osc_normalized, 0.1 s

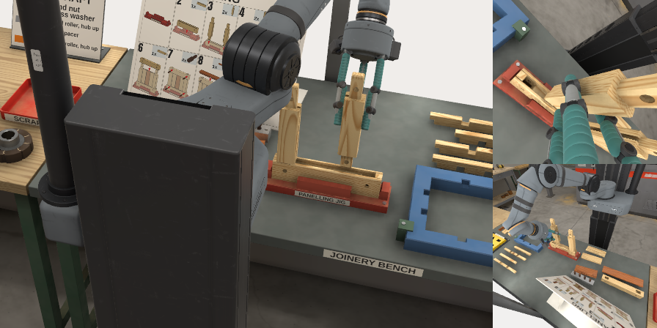R 439 -206 987, -67 0 -74, -74 0 67, 48. Base. Camera -831 -288 1914, 75 18 -64, 25 -97 3

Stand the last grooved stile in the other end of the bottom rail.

[-0.004, -0.081, -0.003, 0.004, 0.003, -0.005, 0.29, 0.000, 0.000, 0.000]
